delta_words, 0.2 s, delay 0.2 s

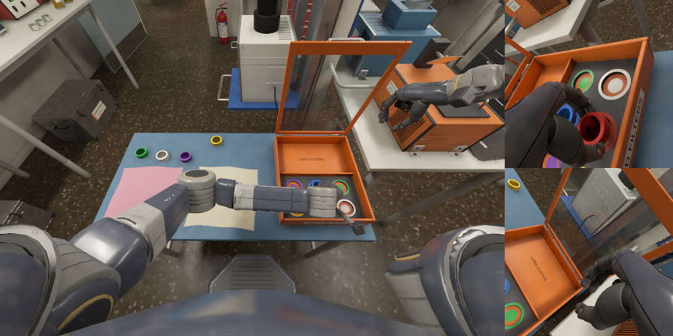R 380 364 374, 0 100 0, -46 0 89, 22, tips 15 28 124, 23 65 125, 6 65 125, -10 40 66, -22 39 59. L 251 617 230, 0 100 0, -71 0 -70, 43, tips 15 -17 124, 24 -75 125, 6 -76 125, -10 -42 56, -22 -42 51. Base. Head 0 58. Camera 665, 0 85 53, 100 0 0

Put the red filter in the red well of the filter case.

R right 0 close 1t500500500m500500500r500500500l500500500 L down 14 close 15t501486498i499507499m500508498r500500500l500500500 B500500500
